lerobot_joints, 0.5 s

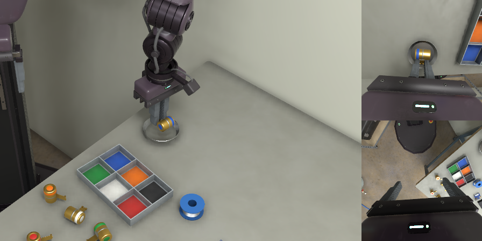R joints 144 1 -114 121 -43 36 -147, 304 49 239, 0 0 -100, 0 100 0, 110. L joints -13 123 -42 137 -27 -8 -28, 218 392 39, 0 0 -100, 50 -87 0, 12. Torso joints 749. Camera 1186 176 976, -70 19 -69, 20 98 7
{"right_j1.pos": 144.0, "right_j2.pos": 1.5, "right_j3.pos": -113.6, "right_j4.pos": 120.6, "right_j5.pos": -42.5, "right_j6.pos": 35.9, "right_j7.pos": -146.8, "right_grip.pos": 100, "left_j1.pos": -12.6, "left_j2.pos": 123.4, "left_j3.pos": -42.3, "left_j4.pos": 136.6, "left_j5.pos": -27.4, "left_j6.pos": -8.5, "left_j7.pos": -28.4, "left_grip.pos": 11, "t1.pos": 748.8}

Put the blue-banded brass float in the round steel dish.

{"right_j1.pos": 144.0, "right_j2.pos": 1.5, "right_j3.pos": -113.6, "right_j4.pos": 120.6, "right_j5.pos": -42.5, "right_j6.pos": 35.9, "right_j7.pos": -146.8, "right_grip.pos": 100, "left_j1.pos": -15.1, "left_j2.pos": 119.6, "left_j3.pos": -40.7, "left_j4.pos": 134.5, "left_j5.pos": -28.3, "left_j6.pos": -10.5, "left_j7.pos": -29.3, "left_grip.pos": 7, "t1.pos": 748.8}
